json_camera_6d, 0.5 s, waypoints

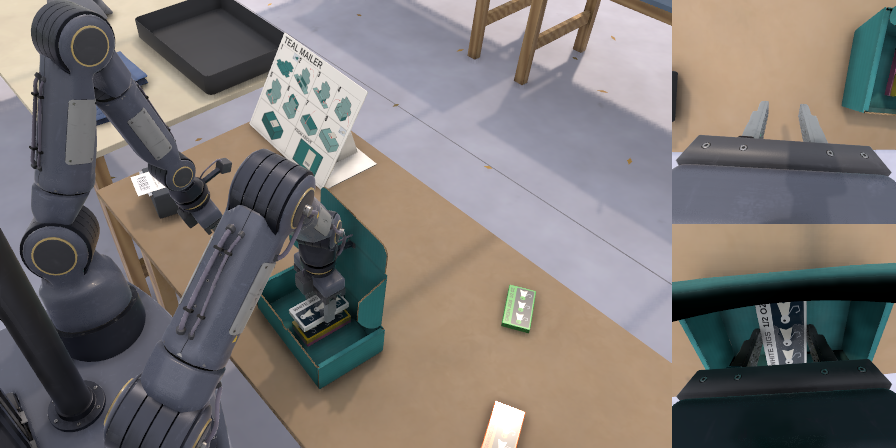R -33 164 1275, 0 71 71, 58 58 -58, 57. L -249 16 1355, 26 54 80, 57 58 -58, 40. Base. Camera 1098, 0 -70 -71
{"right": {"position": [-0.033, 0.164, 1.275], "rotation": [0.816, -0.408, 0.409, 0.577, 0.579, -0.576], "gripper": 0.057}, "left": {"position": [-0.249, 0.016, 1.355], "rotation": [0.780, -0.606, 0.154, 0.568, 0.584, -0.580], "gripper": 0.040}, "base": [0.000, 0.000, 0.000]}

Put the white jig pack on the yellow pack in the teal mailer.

{"right": {"position": [-0.033, 0.186, 1.297], "rotation": [0.817, -0.411, 0.405, 0.577, 0.580, -0.575], "gripper": 0.075}, "left": {"position": [-0.250, 0.016, 1.355], "rotation": [0.781, -0.606, 0.153, 0.568, 0.585, -0.579], "gripper": 0.040}, "base": [0.000, 0.000, 0.000]}
